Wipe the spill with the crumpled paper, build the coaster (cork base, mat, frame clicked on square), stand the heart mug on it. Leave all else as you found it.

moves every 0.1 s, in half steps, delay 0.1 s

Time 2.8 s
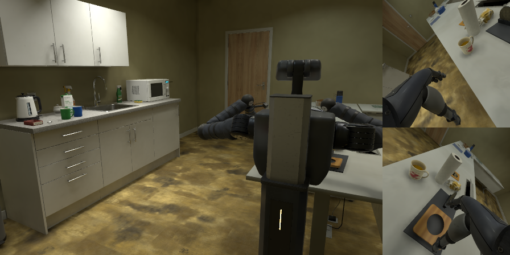C512 R692593618500600500548500588096t515488623i521606624m504606625r487607622l472604602e729573538 L601590655500600500452500412096t515512623i521394624m504394625r487393622l472396602e522583616

hold
R505494497500502500500
R511486493500506500500
R526470486500514500500
R542454476500522500500
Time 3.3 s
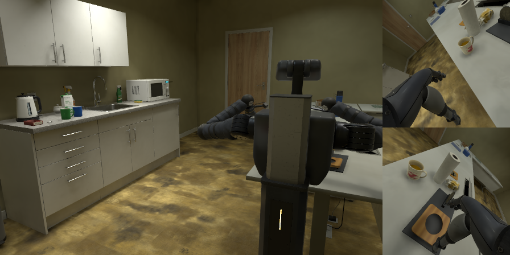C512 R695590617500600500552500585096t515488623i521606624m504606625r487607622l472604602e730572537 L601590655500600500452500412096t515512623i521394624m504394625r487393622l472396602e522583616

R552440471500530500500e517452480
R558432467500534500500e520424471 Le502502501
R560430467500532500500e518412466
R554436470500530500500e514424465
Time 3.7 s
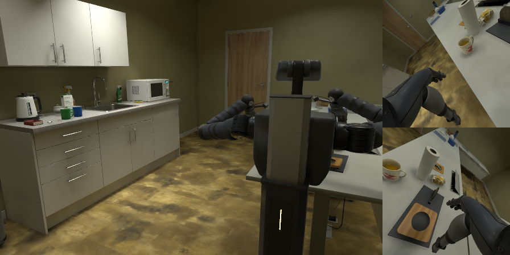C512 R707576610500600500571500571096t515488623i521606624m504606625r487607622l472604602e734557531 L601590655500600500452500412096t515512623i521394624m504394625r487393622l472396602e522583616

R542452474500524500500e507442473
R527468484498516499500e504464480
R515484492e501480492
R505494497500502500500e502494494
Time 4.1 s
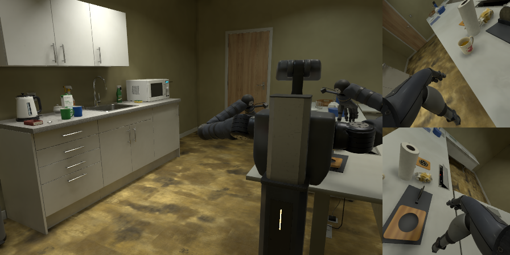C512 R714568606500600500579500561096t515488623i521606624m504606625r487607622l472604602e735548527 L601590655500600500452500412096t515512623i521394624m504394625r487393622l472396602e522583616

hold
hold
hold
B500500501
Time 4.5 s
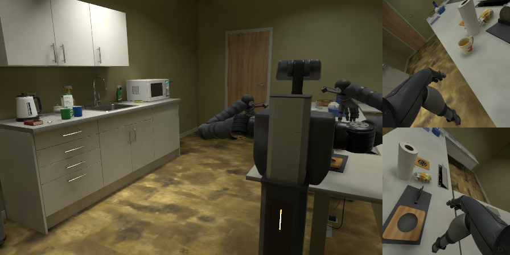C512 R714568606500600500579500561096t515488623i521606624m504606625r487607622l472604602e735548527 L601590655500600500452500412096t515512623i521394624m504394625r487393622l472396602e522583616

B500500505
B500500511
B500500517
B500500522
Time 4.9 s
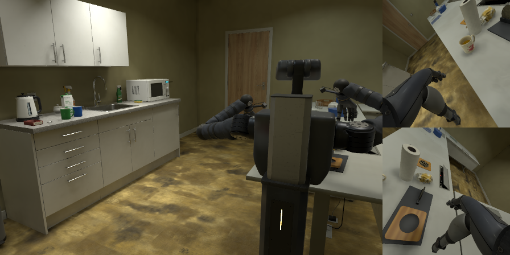C512 R711568609500600500577500563096t515488623i521606624m504606625r487607622l472604602e734548531 L597590654500600500455500411096t515512623i521394624m504394625r487393622l472396602e519583613

R499500502 L498500499 B500500527
R499500502 B500500532
L498500499 B500500537
B500500541
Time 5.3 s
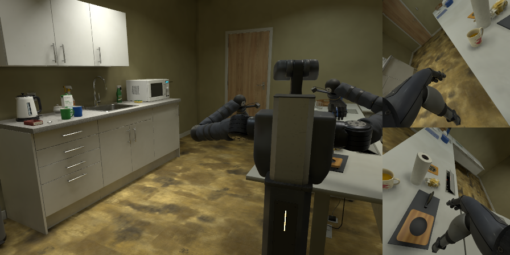C512 R699568621500600500570500571096t515488623i521606624m504606625r487607622l472604602e731548543 L580590653500600500465500406096t515512623i521394624m504394625r487393622l472396602e509583605

B500500546
B500500551
R498500499 B500500555
L498500499 B500500558
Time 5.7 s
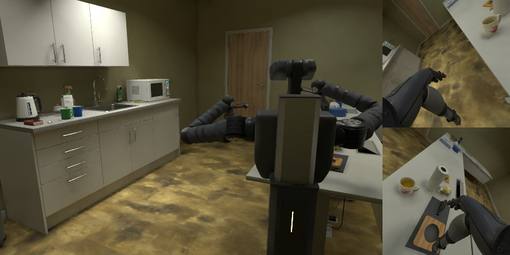C512 R682568633500600500560500580096t515488623i521606624m504606625r487607622l472604602e724548562 L560590648500600500478500402096t515512623i521394624m504394625r487393622l472396602e495583589

B500500562
R498498499 B500500566
B500500570
B500500573
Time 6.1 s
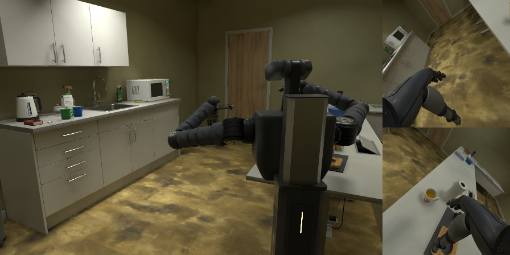C512 R654568646500600500542500591096t515488623i521606624m504606625r487607622l472604602e709548585 L532590637500600500498500400096t515512623i521394624m504394625r487393622l472396602e480583566

R500500500 B500500575
R500500500 B500500577
L499498497 B500500579
B500500582
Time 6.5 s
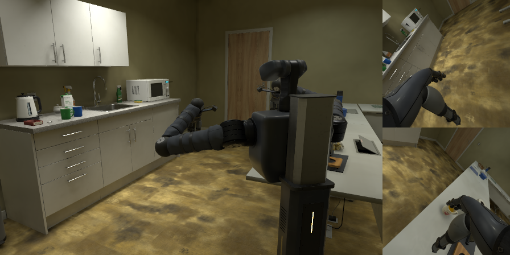C512 R620568654500600500520500598096t515488623i521606624m504606625r487607622l472604602e688548608 L503590616500600500521500402096t515512623i521394624m504394625r487393622l472396602e469583535

B500500584
L500500500 B500500585
B500500585
B500500585
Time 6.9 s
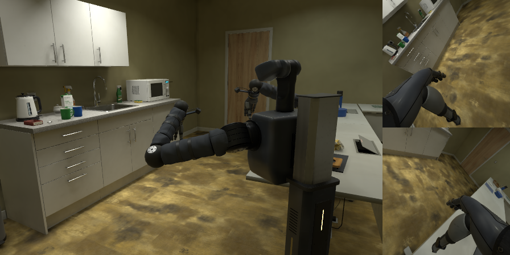C512 R581568653500600500495500600096t515488623i521606624m504606625r487607622l472604602e658548626 L478590587500600500545500411096t515512623i521394624m504394625r487393622l472396602e465583500

B500500586
B500500586
B500500586
B500500585
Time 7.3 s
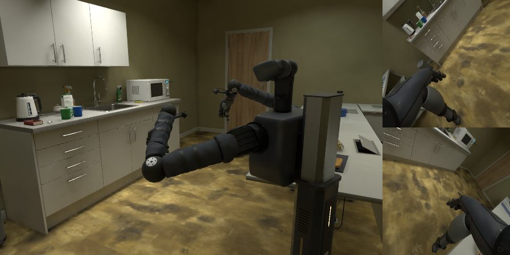C512 R543568643500600500469500595096t515488623i521606624m504606625r487607622l472604602e625548636 L460590552500600500567500426096t515512623i521394624m504394625r487393622l472396602e471583465

B500500584
B500500582
B500500580
B500500578
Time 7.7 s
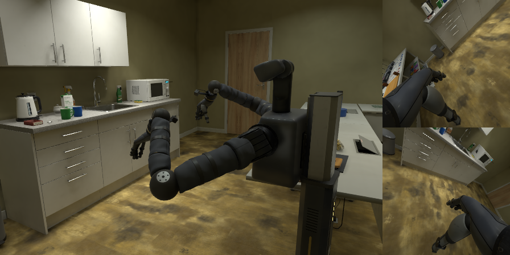C512 R511568623500600500446500584096t515488623i521606624m504606625r487607622l472604602e591548638 L453590515500600500583500445096t515512623i521394624m504394625r487393622l472396602e485583433

B500500575
B500500572
B500500570
B500500567
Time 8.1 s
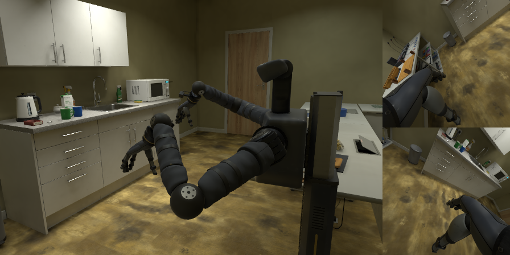C512 R487568600500600500429500570096t515488623i521606624m504606625r487607622l472604602e562548632 L454590481500600500594500465096t515512623i521394624m504394625r487393622l472396602e504583409

B500500563
B500500558
L501500503 B500500555
B500500551
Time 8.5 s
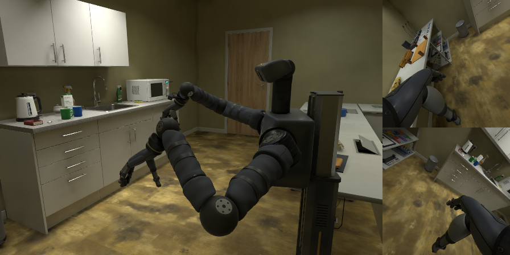C512 R471568577500600500417500556096t515488623i521606624m504606625r487607622l472604602e540548622 L461590455500600500598500482096t515512623i521394624m504394625r487393622l472396602e523583392

B500500546
B500500541
R501500503 B500500537
L499498502 B500500532
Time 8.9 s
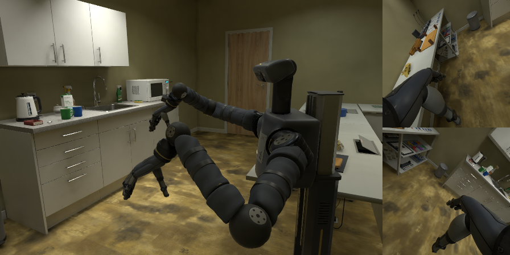C512 R463568560500600500411500545096t515488623i521606624m504606625r487607622l472604602e525548613 L469590437500600500600500495096t515512623i521394624m504394625r487393622l472396602e538583383

B500500527
B500500522
B500500517
R501500503 L499500502 B500500511
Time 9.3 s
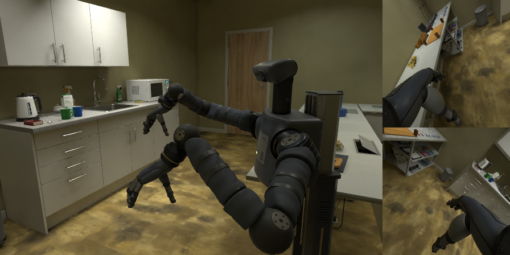C512 R459568550500600500408500538096t515488623i521606624m504606625r487607622l472604602e518548607 L474590428500600500600500502096t515512623i521394624m504394625r487393622l472396602e547583379

B500500505
hold
B503500497
B507500493
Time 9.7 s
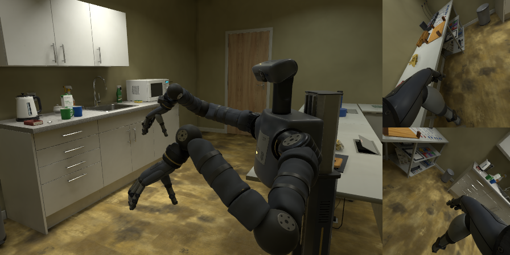C512 R459568549500600500408500538096t515488623i521606624m504606625r487607622l472604602e517548607 L474590427500600500600500503096t515512623i521394624m504394625r487393622l472396602e547583378

B510500489
B513500485
R499500502 B517500482
B520500478
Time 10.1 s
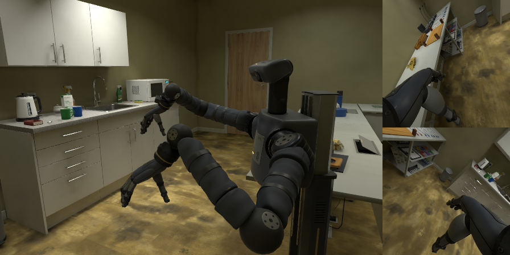C512 R455568555500600500409500542096t515488623i521606624m504606625r487607622l472604602e515548610 L465590432500600500600500499096t515512623i521394624m504394625r487393622l472396602e536583381

R499500502 L497500501 B523500475
B526499472
L499500502 B530499469
B533499466
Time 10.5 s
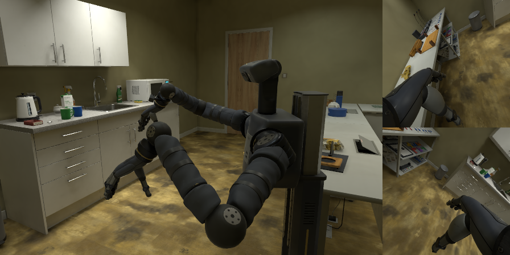C512 R449568567500600500413500549096t515488623i521606624m504606625r487607622l472604602e513548618 L448590444500600500600500490096t515512623i521394624m504394625r487393622l472396602e515583387

B535499464
B538499460
B542498457
L499500502 B545498453
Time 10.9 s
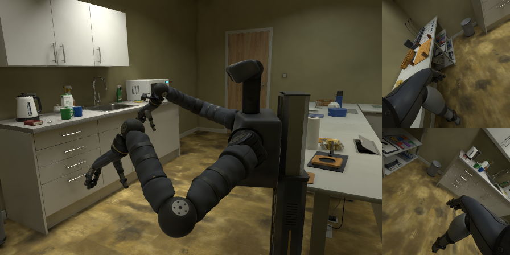C512 R440568589500600500421500561096t515488623i521606624m504606625r487607622l472604602e511548628 L422590467500600500597500477096t515512623i521394624m504394625r487393622l472396602e484583399

R499502504 B547498451
B549498449
B552497446
B554497443
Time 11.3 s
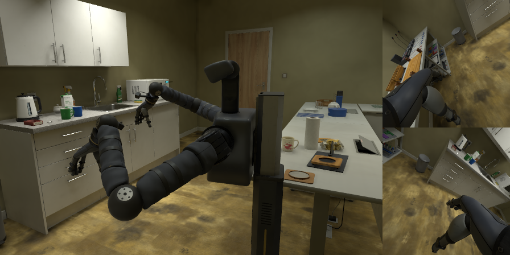C512 R434568615500600500431500573096t515488623i521606624m504606625r487607622l472604602e510548642 L397590498500600500592500461096t515512623i521394624m504394625r487393622l472396602e448583420

L499500504 B557497442
B559496440
B561496437
R501500503500502500500 B563496436
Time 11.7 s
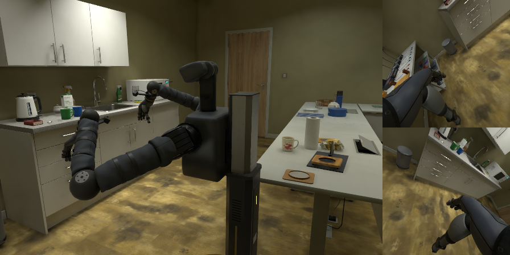C512 R431568647500600500447500584096t515488623i521606624m504606625r487607622l472604602e512548658 L373590539500600500583500445096t515512623i521394624m504394625r487393622l472396602e409583452

B565496434
B566495431
L501500503 B568495430
B570495430
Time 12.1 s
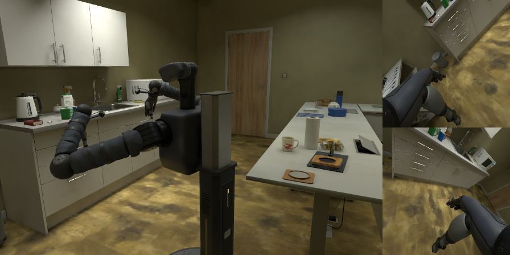C512 R435568678500600500464500593096t515488623i521606624m504606625r487607622l472604602e517548676 L358590583500600500571500430096t515512623i521394624m504394625r487393622l472396602e373583497

B571495428
B572494426
B573494425
B573494426
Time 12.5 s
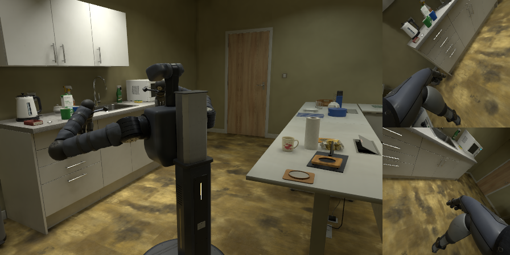C512 R448568714500600500486500599096t515488623i521606624m504606625r487607622l472604602e527548694 L350590640500600500553500415096t515512623i521394624m504394625r487393622l472396602e346583552

B574494425
B575494424
B576494424
B575494423
